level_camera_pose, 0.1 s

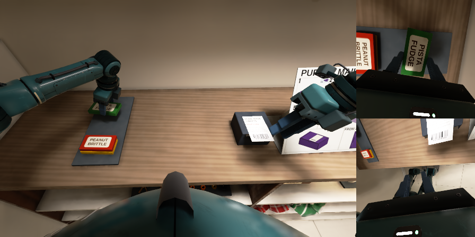R 248 307 237, -43 90 7, 90 42 6, 30. L -285 443 471, -34 93 10, 16 -5 99, 61. Base. Head -1 48. Camera 524, 0 74 67, 100 0 0
R562577309457590507590542506030 L429611368466593510516495599061 B500500500 E500500

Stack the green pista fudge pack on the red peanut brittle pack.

L429611351466594505509498600052 E499500
